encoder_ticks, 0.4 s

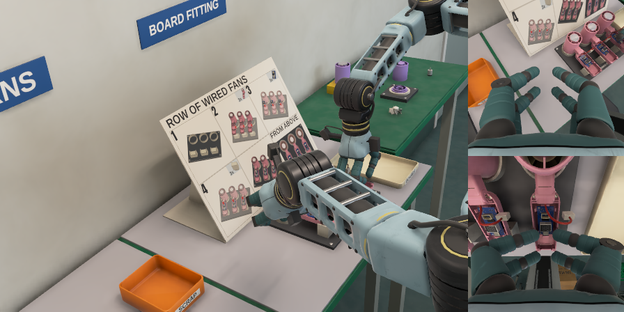R joints 93 28 -113 106 -88 69 -8, 392 -68 48, -9 0 -100, -11 -99 1, 16, tips 19 -16 109, 19 16 109, -19 15 108, -19 -16 109. L joints 101 94 -112 131 -93 38 -97, 450 250 163, 51 -46 -72, -67 -74 0, 18, tips 19 17 131, 19 -17 131, -19 -17 131, -19 17 131. Torso joints 692. Base. Camera 62 960 752, 47 -72 -50, -86 -51 -8
3107,2362,758,3252,1047,2833,1962,16,19,-16,109,19,16,109,-19,15,108,-19,-16,109,3196,3117,769,3536,984,2484,944,18,19,17,131,19,-17,131,-19,-17,131,-19,17,131,692,0,0,2048

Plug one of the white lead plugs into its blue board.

3211,2509,743,3432,928,2833,1892,15,19,-16,109,19,16,109,-19,16,108,-19,-16,109,3215,2934,786,3416,1155,2657,718,18,19,17,131,19,-18,130,-19,-17,131,-19,17,131,695,0,0,2048
